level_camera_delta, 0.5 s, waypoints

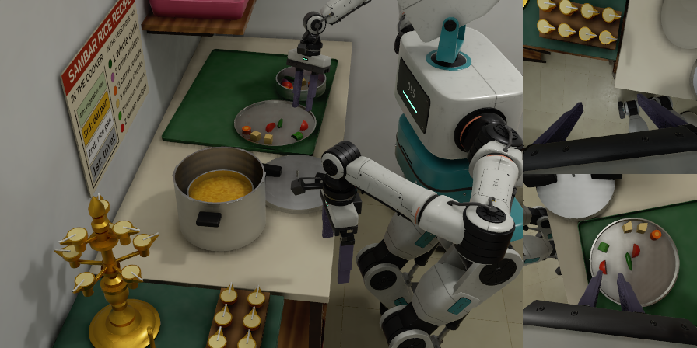R 101 1120 1760, -14 96 -26, -84 2 54, 35. L 135 1032 1015, 0 100 0, -16 0 99, 128. Base. Camera 1190, -2 62 78, 100 3 0

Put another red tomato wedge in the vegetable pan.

R506513469495478505500 L500500500 B500500500
